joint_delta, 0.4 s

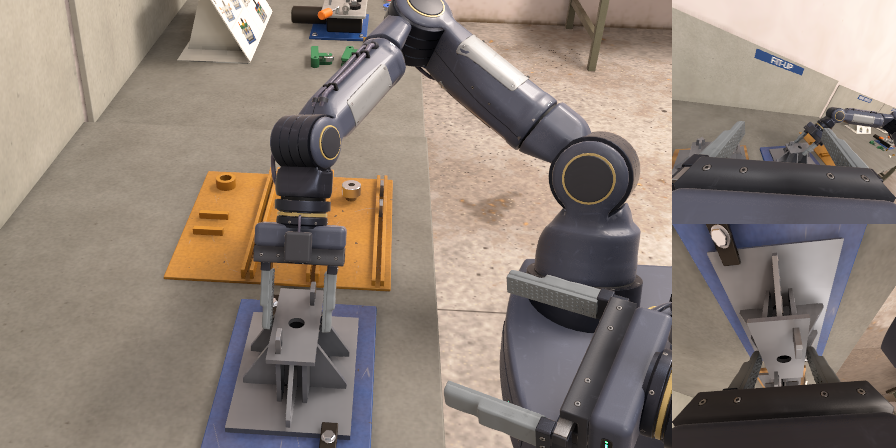R joints 22 56 62 101 -50 53 -33, 453 23 92, 0 50 -87, -100 -1 -1, 63. L joints 38 -32 -32 134 61 84 72, 262 309 323, 88 -47 -7, -44 -86 26, 110. Torso joints 506. Base. Camera 356 801 736, 5 -84 -54, -100 -7 2

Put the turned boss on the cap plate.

R503493507499508508497509 L500500500500500500500500 B500500500
